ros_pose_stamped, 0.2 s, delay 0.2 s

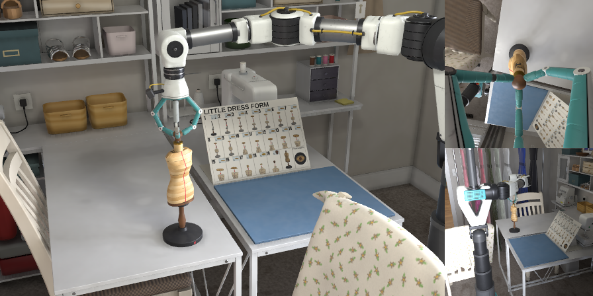R 650 -466 1089, -1 0 -100, -25 -97 0, 23, tips 0 -17 167, 16 8 167, -16 9 167. Base. Camera 1000 980 1698, -30 -87 -39, -95 33 -1
pose: {position: {x: 0.6504, y: -0.4659, z: 1.0890}, orientation: {x: -0.992, y: 0.128, z: 0.003, w: 0.001}}
gripper: {position: 0.0231}
thumb: {thumb_x: 0.0000, thumb_y: -0.0172, thumb_z: 0.1666}
index: {index_x: 0.0160, index_y: 0.0085, index_z: 0.1667}
middle: {middle_x: -0.0158, middle_y: 0.0095, middle_z: 0.1668}
base: {forward: 0.0000, left: 0.0000, turn_left: 0.000}

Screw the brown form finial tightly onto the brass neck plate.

pose: {position: {x: 0.6495, y: -0.4654, z: 1.0893}, orientation: {x: -0.797, y: 0.604, z: 0.002, w: 0.002}}
gripper: {position: 0.0085}
thumb: {thumb_x: 0.0000, thumb_y: -0.0118, thumb_z: 0.1638}
index: {index_x: 0.0082, index_y: 0.0063, index_z: 0.1627}
middle: {middle_x: -0.0096, middle_y: 0.0045, middle_z: 0.1637}
base: {forward: 0.0001, left: -0.0001, turn_left: 0.000}
